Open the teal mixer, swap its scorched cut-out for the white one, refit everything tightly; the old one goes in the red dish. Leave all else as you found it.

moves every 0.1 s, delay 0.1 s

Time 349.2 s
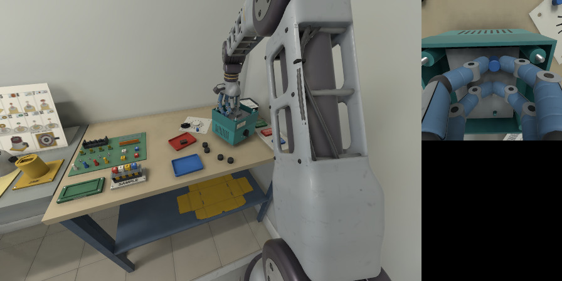C540 R522591414500600500437500578009t518491646i518516646m482506646r482496646e532495325 E481539

hold
hold
hold
Rt500512495i500482492m500483491r500518490
Rt500504498i500493498m500494497r500506497
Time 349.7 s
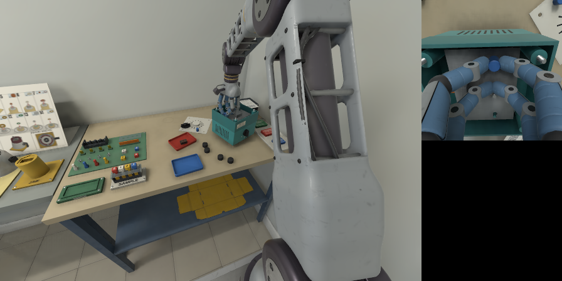C540 R522592414500600500437500578009t518491646i518516646m482506646r482496646e532495325 E481539

Rt500499500i500501500m500501500r500499500
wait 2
R500499500t500499500i500501500m500500499r500500499
R499495501t500497500i500503500m500502500r500498500
R499490502t500493500i500507500m500508500r500492500
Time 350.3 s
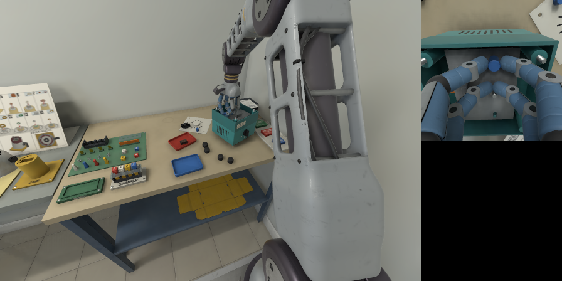C540 R522592414500600500437500578013t518489646i518518646m482508646r482494646e532495325 E481539

R499489503m500509500r500488500
R500491502i500503500
R500496501
Ri500498500
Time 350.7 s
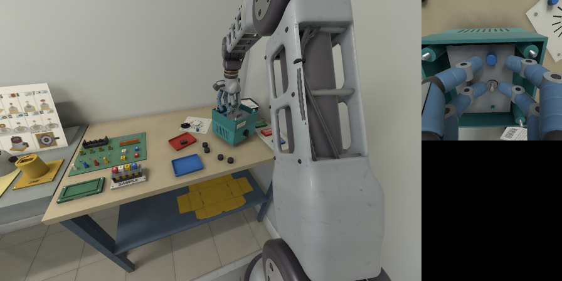C540 R522588415500600500437500578026t518482646i518524646m482516646r482484646e532495325 E481539

hold
Ri500497500
Rt500501500i500499500m500499500r500501500
Rt500504500i500497500m500496500r500504500
Ri500496500
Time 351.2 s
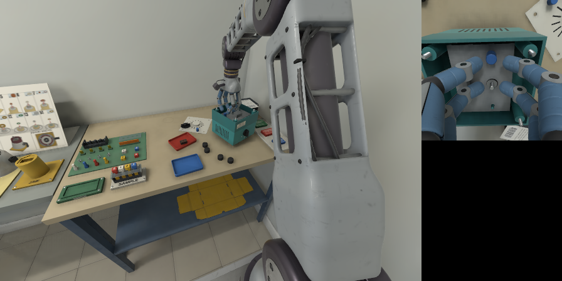C540 R522588415500600500437500578023t518482646i518522646m482517646r482482646e532495325 E481539

Rt500504500m500496500r500504500
Rt500504500i500496500m500496500r500504500
Rt500504500i500496500m500496500r500504500
Rt500504500i500496500m500496500r500504500
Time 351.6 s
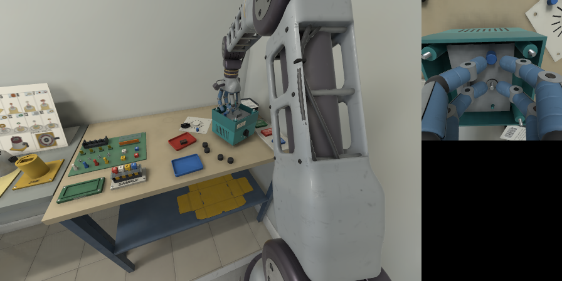C540 R522588415500600500437500578013t518488646i518517646m482512646r482487646e532495325 E481539

R500502500t500504500i500496500m500496500r500504500
R500505500t500504500i500496500m500496500r500504500
R500510500t500504500i500496500m500496500r500504500
R500513500t500504500i500496500m500496500r500504500
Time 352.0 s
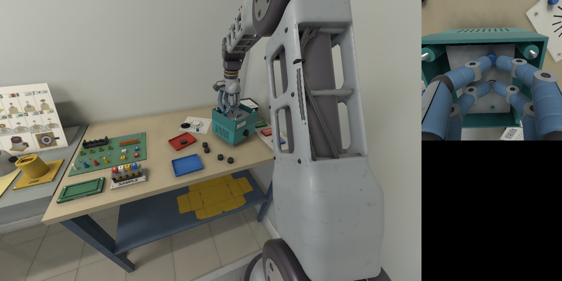C540 R522589415500600500437500578003t518493646i518512646m482508646r482492646e532495325 E481539

R499517500i500496500r500504500
R499521501t500503499i500493498m500493497r500507497
R499522501t500504499i500492497m500492496r500508496
R498520501
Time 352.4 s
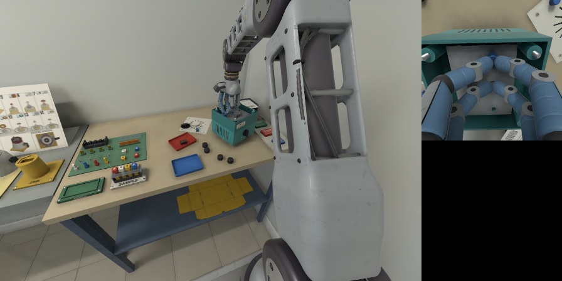C540 R522590415499600500437499577001t518494645i518511646m482506647r482494647e532496326 E481539

R498511501i500492497
R498502501
R499497501t500505499i500491497m500492496r500508496
R499493501i500491496m500491495r500509495
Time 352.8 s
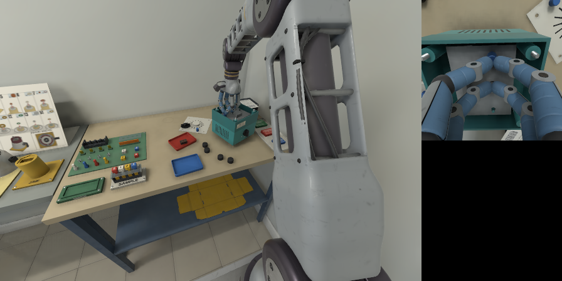C540 R522589415499600499437500578000t518494646i518510646m482506646r482494646e533495326 E481539

Rt500507497i500490496m500489495r500511495
R500497500t500505498i500493497m500491496r500510496
Rt500506497i500492497m500489495r500511495
Rt500507497i500491496m500488495r500512495
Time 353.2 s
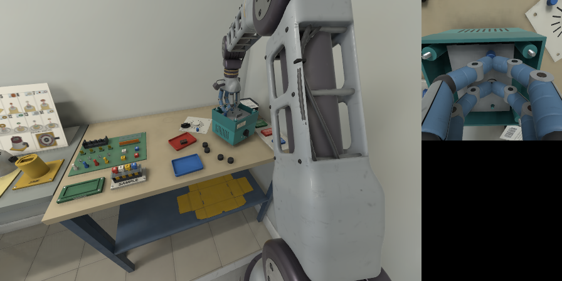C540 R522587415500600500437500578000t518495646i518507645m482506646r482494646e532495325 E481539

Rt500508496i500489495m500487494r500513494
Rt500508496i500488495m500485493r500515493
Rt500509495i500487494m500484492r500516492
Rt500505497i500492496m500489495r500511495
Rt500500499i500499500m500497499r500503499
hold
Ri500500499r500503498
Ri500499499m500497498
Rt500502500
R500498500t500501500i500499500m500498498r500503498
R500490500t500495501i500504501m500504500r500496500
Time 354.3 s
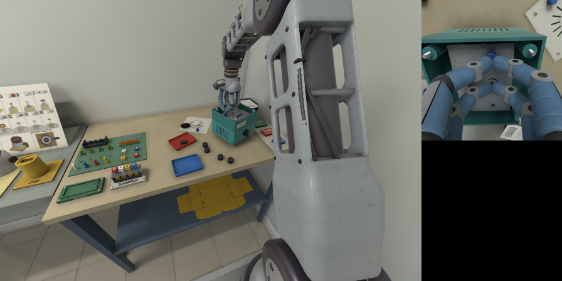C540 R522587415500600500437500578000t518495646i518508645m482506646r482493646e532495325 E481539

R499484500500501500500t500485501i500512502m500515501r500486501
R498487500500505500500t500481501i500516501m500519501r500481501
R492493502500510500500i500513501
R478497507500519500500
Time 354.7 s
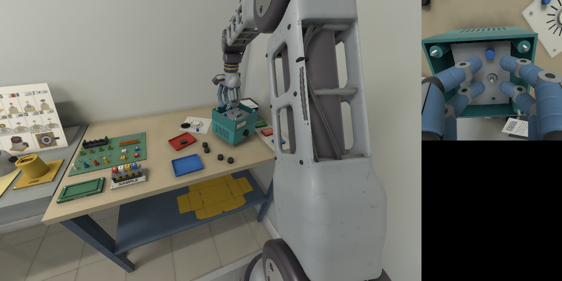C540 R522582415500600500441500581026t518478647i518520647m482521647r482479647e532494324 E481539

R462499512500526500500r500497500
R451501516500528500500
R447500517500527500500m500499500r500501500
R449501516500522500500m500499500
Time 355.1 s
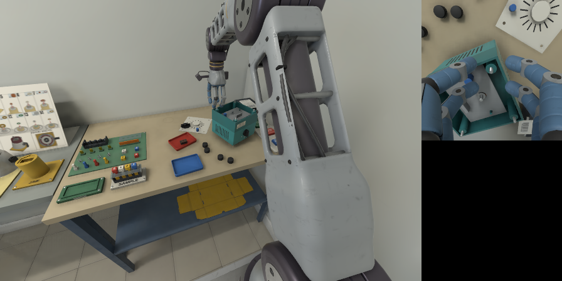C540 R504582421500600500474500597034t518475647i518525647m482526647r482474647e526498328 E481539

R456504513500515500500
R471516509500508501500
R486530505
R495545502
